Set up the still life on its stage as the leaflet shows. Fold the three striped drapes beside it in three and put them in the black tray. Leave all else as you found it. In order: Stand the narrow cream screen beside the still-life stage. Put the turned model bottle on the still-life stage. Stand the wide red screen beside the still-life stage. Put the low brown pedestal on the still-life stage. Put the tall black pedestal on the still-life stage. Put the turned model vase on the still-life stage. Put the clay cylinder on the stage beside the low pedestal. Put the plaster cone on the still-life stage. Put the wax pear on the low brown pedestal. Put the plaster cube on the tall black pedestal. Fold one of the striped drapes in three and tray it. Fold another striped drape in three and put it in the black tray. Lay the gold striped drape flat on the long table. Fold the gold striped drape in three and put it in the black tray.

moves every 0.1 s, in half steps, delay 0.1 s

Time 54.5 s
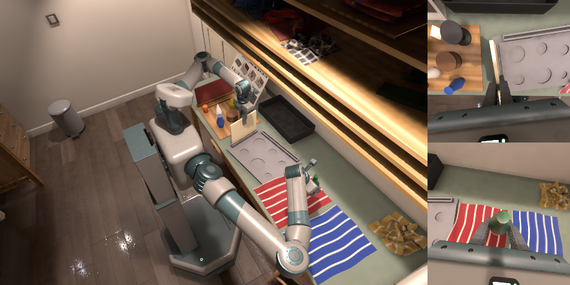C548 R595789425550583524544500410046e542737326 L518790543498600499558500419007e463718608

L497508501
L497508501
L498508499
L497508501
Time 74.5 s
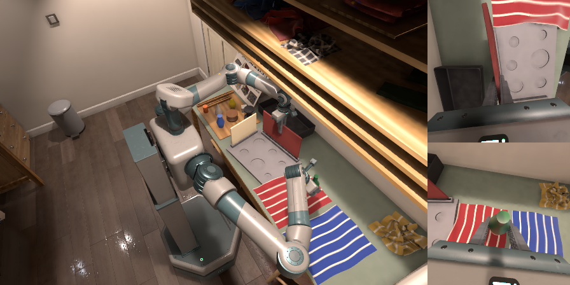C548 R595789425550583524544500410046e542737326 L571792521500600500418500443007e504719574

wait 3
L497498501
L497502501
L497506501
L499508502
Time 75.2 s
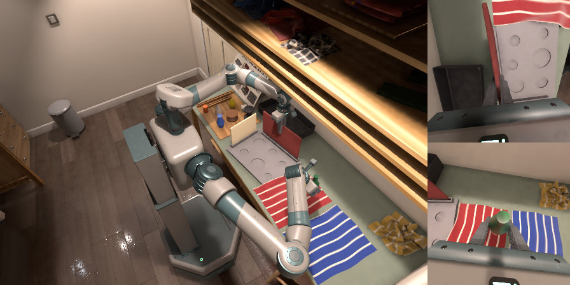C548 R595789425550583524544500410046e542737326 L571793522500600500418500443007e503720574

L499508502
L497506501
L497506501
L496506500
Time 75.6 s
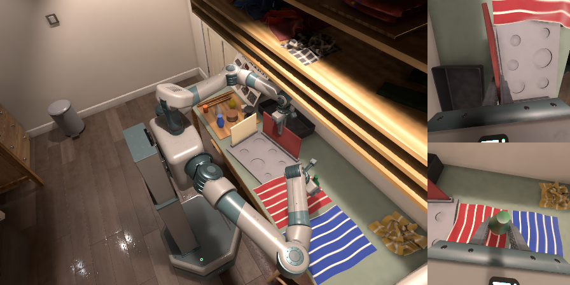C548 R595789425550583524544500410046e542737326 L571794522500600500418500443007e504721574

L497506501
L497508501
L497506501e501504498
L497506501e501504498
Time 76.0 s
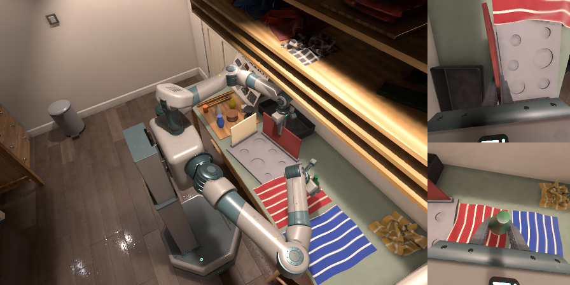C548 R595789425550583524544500410046e542737326 L571796522500600500418500443007e504722574

L497506501e501504498
L497506501e502502497
L497506501
L498506499
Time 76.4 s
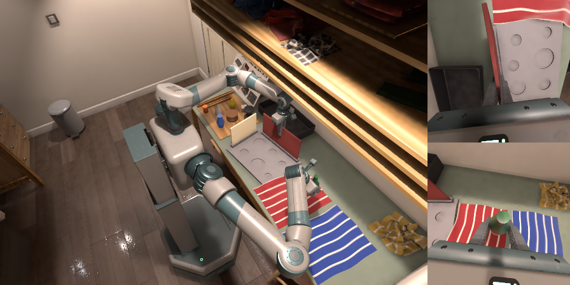C548 R595789425550583524544500410046e542737326 L571797522500600500418500443007e504723574

L498506499
L497506501
L497506501
L497506501
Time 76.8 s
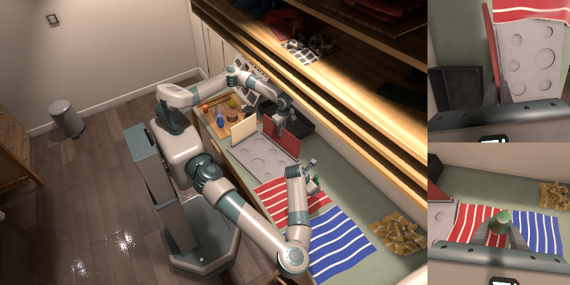C548 R595789425550583524544500410046e542737326 L571799522500600500418500443007e504723574

L497506501
L496506500
L496506500
L497506501
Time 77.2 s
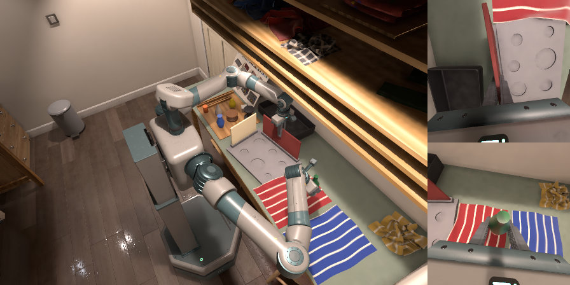C548 R595789425550583524544500410046e542737326 L571800522500600500418500443007e504724574

L497506501
L497498501
hold
hold
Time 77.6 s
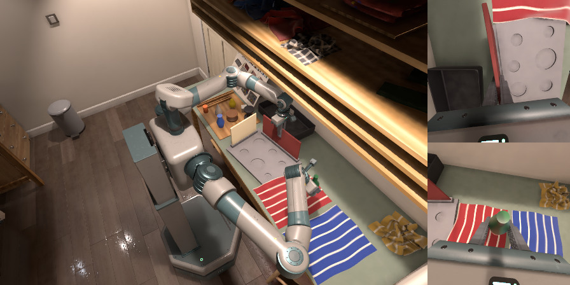C548 R595789425550583524544500410046e542737326 L571800522500600500418500443007e504724574

hold
hold
hold
L497498501500500500524
hold
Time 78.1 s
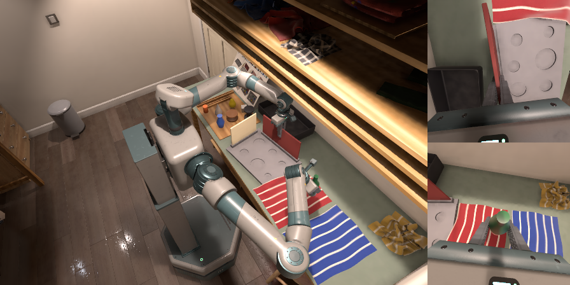C548 R595789425550583524544500410046e542737326 L571800522500600500418500443007e504724574

hold
L497498501
hold
hold
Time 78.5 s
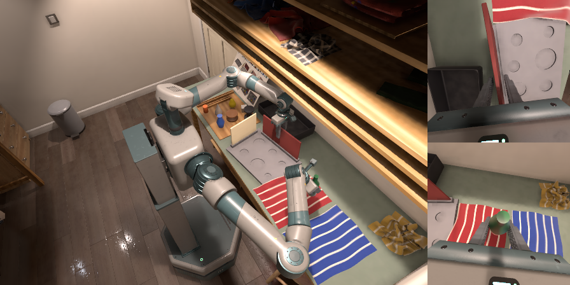C548 R595789425550583524544500410046e542737326 L571800522500600500418500443031e504724574

hold
L497492501
L497484501
L497470501
L497456501
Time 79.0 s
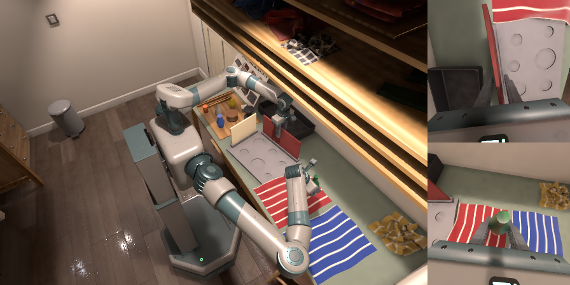C548 R595789425550583524544500410046e542737326 L571799522500600500418500443031e504724574

L497440501
L496428503
L493412501
L486404497500496500503e495448497
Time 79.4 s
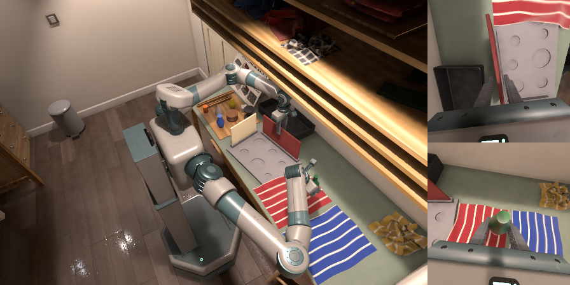C548 R595789425550583524544500410046e542737326 L571791522500600500418500443031e503720574

L456422484499488502500e486450508
L426448472500478500503
L400474462499470502500
L388488462500466500506
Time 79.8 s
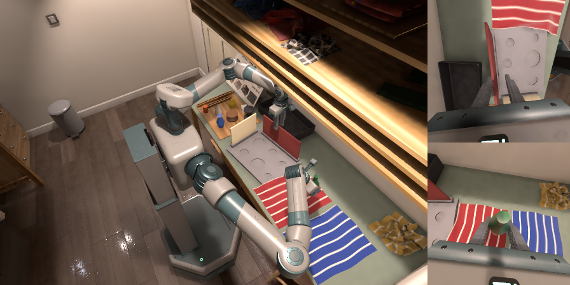C548 R595789425550583525544500410046e542737326 L565779519500600500422500437037e501712575

L384492469499462502500
L383492480499460502508e461484540
L386488498499458502500e454480545
L392484517499458502509e444474551
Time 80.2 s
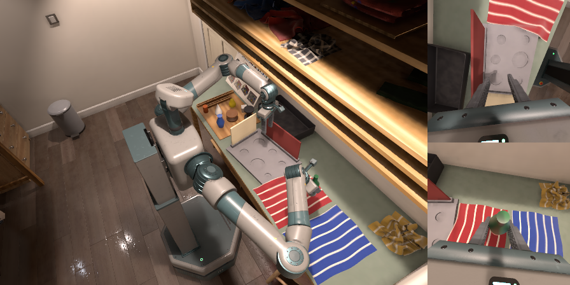C548 R595789425550583525544500410046e542737326 L547778515501600500436501423051e496709581

L399480533499458502500
L404478545499456502509
L408478549499456502500
L411478556499456502508
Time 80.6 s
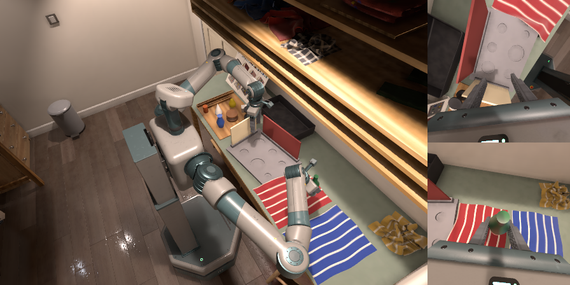C548 R595789425550583525544500410046e542737326 L532775519501600500456500410069e487705590

L413478561499458502500
L415480569499458502507
L420484581499458502500
L425486593499458502505
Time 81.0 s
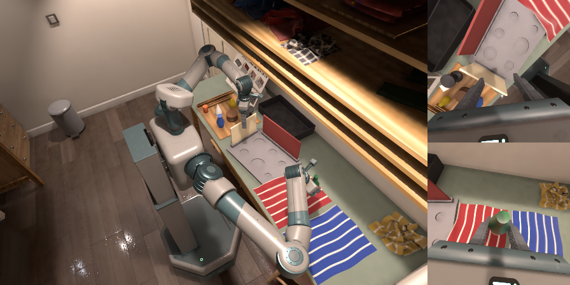C548 R595789425550583525544500410046e542737326 L519772529501600500478500403084e474703599

L431492601499460502500e385506557
L439494608499464502505
L444498611502466501500
L448498613502466501505
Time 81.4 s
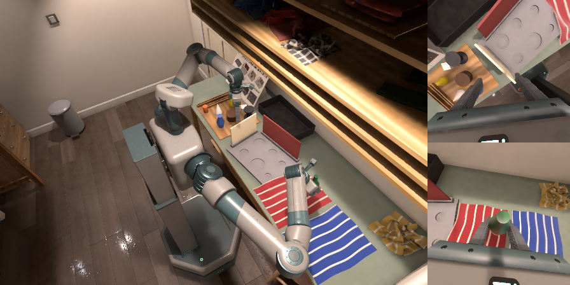C548 R595789425550583525544500410046e542737326 L509771545500600499499499400094e456703609

L450500614502466501500
L451500612502466501505
L452504613500466500500
L455510612500468500500e398526518
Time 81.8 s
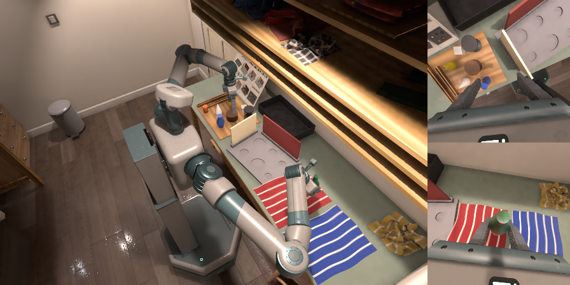C548 R595789425550583525544500410046e542737326 L502771563500600499517499402104e437707615

L463526610500470500500e410528513
L472542606502472501503
L487564596502476501500
L501580583502480501500
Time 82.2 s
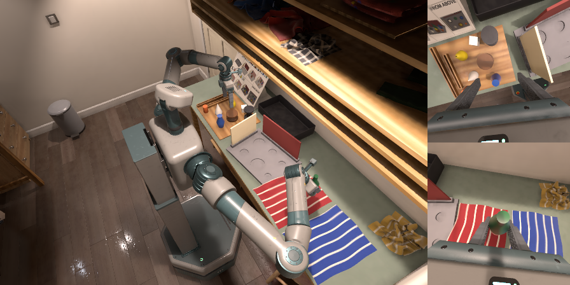C548 R595789425550583524544500410046e542737326 L497775580500600499533499406107e422712618

L514594570502484501500
L519600561503488499500
L518608549503490499500
L515610538e512538502
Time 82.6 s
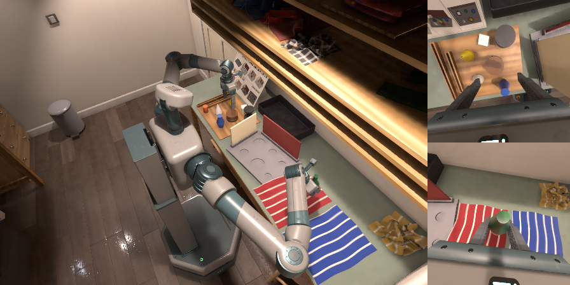C548 R595789425550583524544500410046e542737326 L499790591499600499541499409107e418719619

L510612526501496498500e515540502
L506610515e513534501
L503602506
L499592502
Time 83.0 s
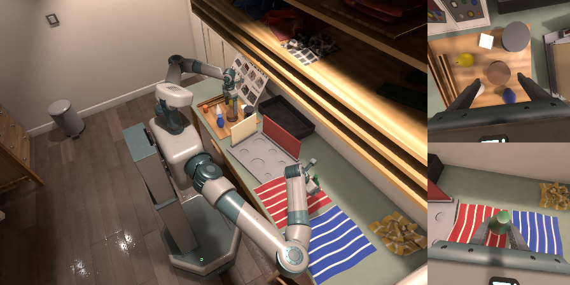C548 R595789425550583524544500410046e542737326 L501807595499600499544500410107e420725619

L498576499
L498562499
L498546499
L498532499
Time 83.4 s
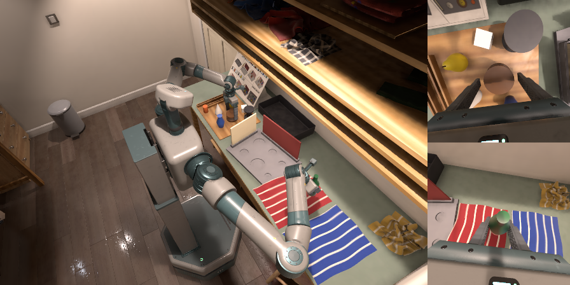C548 R595789425550583524544500410046e542737326 L501819595500600499544500410107e422730619

hold
L498508499
hold
hold
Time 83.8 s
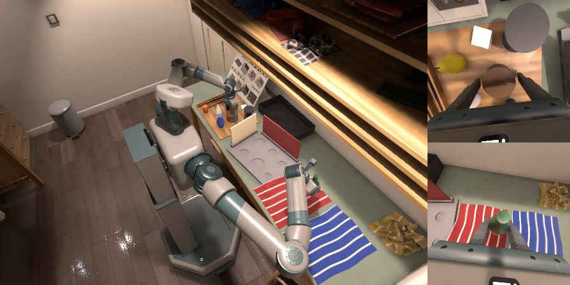C548 R595789425550583524544500410046e542737326 L501823595500600500544500410107e422732619

hold
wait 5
L498498499500500500493
hold
L498498499500500500493
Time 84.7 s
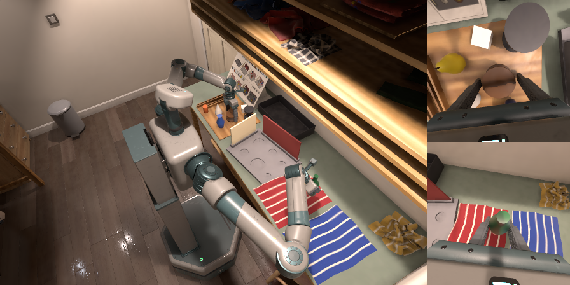C548 R595789425550583524544500410046e542737326 L501823595500600500544500410100e422732619

hold
L500498500500500500493
hold
L498498499500500500493
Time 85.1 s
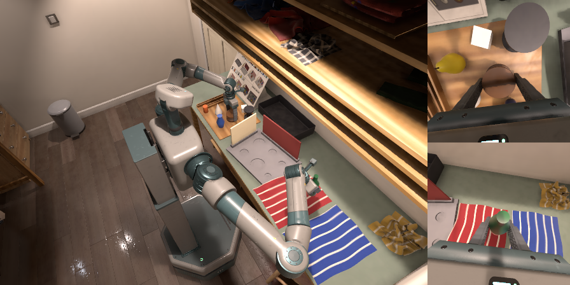C548 R595789425550583524544500410046e542737326 L501823595500600499544500410088e422732619

L498498499
L498498499500500500493
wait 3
L498490499
L498480499
L498464499
